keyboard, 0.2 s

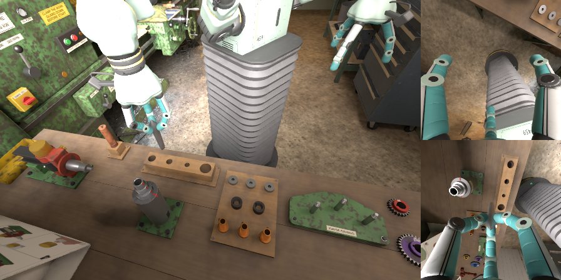R -162 321 342, 0 100 0, 61 0 79, 12, tips 0 -14 146, 12 7 146, -12 7 146. L 371 283 542, 0 100 0, -79 0 -62, 142, tips 0 82 147, 71 -41 147, -71 -41 147. Base. Camera 641, -6 75 66, 100 8 0

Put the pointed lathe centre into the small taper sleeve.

R> a19 r3 s40 x12
